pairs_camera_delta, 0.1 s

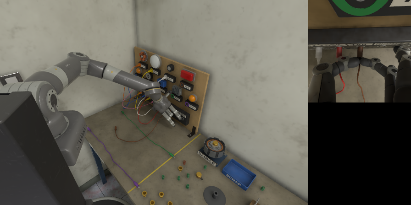R 85 72 1128, 34 52 78, 62 50 -61, 0, tips 0 -12 158, 30 95 177, 0 11 161, -30 95 176. Base. Camera 798, 0 -82 -58

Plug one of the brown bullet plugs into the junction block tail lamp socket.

position x=+5 y=-5 z=+1 rotation rx=+0.6 ry=+0.0 rz=-0.4 grip=-1 thumb thumb_x=+0 thumb_y=+4 thumb_z=-3 index index_x=+0 index_y=+5 index_z=-3 middle middle_x=+0 middle_y=-9 middle_z=-5 ring ring_x=+0 ring_y=+8 ring_z=-4
